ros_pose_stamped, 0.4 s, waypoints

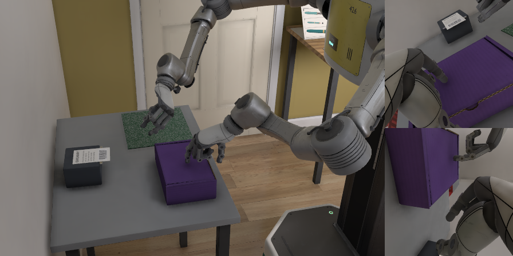R 731 -87 115, 72 23 -66, -31 95 -1, 20, tips 14 25 134, 16 76 135, 7 47 80, -11 44 71. L 584 84 85, 8 -18 -98, -100 2 -8, 55, tips 11 -3 134, 16 -102 135, 7 -47 80, -11 -43 71. Base. Camera 870 1214 898, -18 -84 -52, -98 22 0
right_pose: {position: {x: 0.7307, y: -0.0869, z: 0.1145}, orientation: {x: -0.144, y: 0.899, z: 0.060, w: 0.410}}
right_gripper: {position: 0.0199}
right_thumb: {thumb_x: 0.0144, thumb_y: 0.0251, thumb_z: 0.1339}
right_index: {index_x: 0.0163, index_y: 0.0758, index_z: 0.1348}
right_middle: {middle_x: 0.0070, middle_y: 0.0467, middle_z: 0.0799}
right_ring: {ring_x: -0.0106, ring_y: 0.0437, ring_z: 0.0711}
left_pose: {position: {x: 0.5837, y: 0.0844, z: 0.0851}, orientation: {x: 0.693, y: -0.715, z: 0.091, w: 0.035}}
left_gripper: {position: 0.0549}
left_thumb: {thumb_x: 0.0109, thumb_y: -0.0034, thumb_z: 0.1341}
left_index: {index_x: 0.0160, index_y: -0.1018, index_z: 0.1348}
left_middle: {middle_x: 0.0069, middle_y: -0.0473, middle_z: 0.0803}
left_ring: {ring_x: -0.0107, ring_y: -0.0432, ring_z: 0.0714}
base: {forward: 0.0000, left: 0.0000, turn_left: 0.000}

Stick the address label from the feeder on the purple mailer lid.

right_pose: {position: {x: 0.7310, y: -0.0880, z: 0.1144}, orientation: {x: -0.148, y: 0.897, z: 0.057, w: 0.412}}
right_thumb: {thumb_x: 0.0141, thumb_y: 0.0251, thumb_z: 0.1339}
right_index: {index_x: 0.0162, index_y: 0.0759, index_z: 0.1348}
right_middle: {middle_x: 0.0069, middle_y: 0.0469, middle_z: 0.0798}
right_ring: {ring_x: -0.0106, ring_y: 0.0437, ring_z: 0.0712}
left_pose: {position: {x: 0.5846, y: 0.0840, z: 0.0898}, orientation: {x: 0.692, y: -0.715, z: 0.094, w: 0.032}}
left_gripper: {position: 0.0533}
left_thumb: {thumb_x: 0.0108, thumb_y: -0.0025, thumb_z: 0.1340}
left_index: {index_x: 0.0160, index_y: -0.0985, index_z: 0.1354}
left_middle: {middle_x: 0.0069, middle_y: -0.0473, middle_z: 0.0801}
left_ring: {ring_x: -0.0107, ring_y: -0.0432, ring_z: 0.0715}
